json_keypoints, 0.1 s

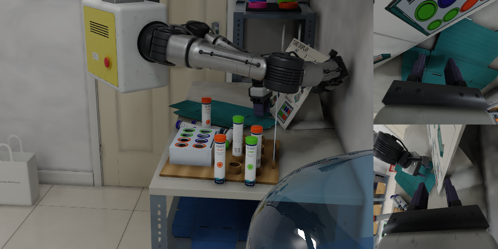R 561 -327 1038, 24 82 -52, 82 -46 -35, 39. L 521 -118 892, 5 -5 -100, -89 -45 -2, 45. Base. Camera -741 -1607 1528, 49 80 -34, 85 -52 0
{"right": {"points": [532.1, -425.2, 1100.2, 536.6, -313.3, 1048.1, 584.6, -340.0, 1027.9]}, "left": {"points": [514.9, -111.5, 1011.7, 491.7, -132.4, 891.4, 549.5, -103.4, 892.6]}, "base": [0.0, 0.0, 0.000]}

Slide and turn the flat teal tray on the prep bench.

{"left": {"points": [511.1, -115.7, 1011.4, 495.7, -137.5, 891.3, 543.0, -110.0, 892.7]}, "base": [0.2, 0.2, 0.000]}
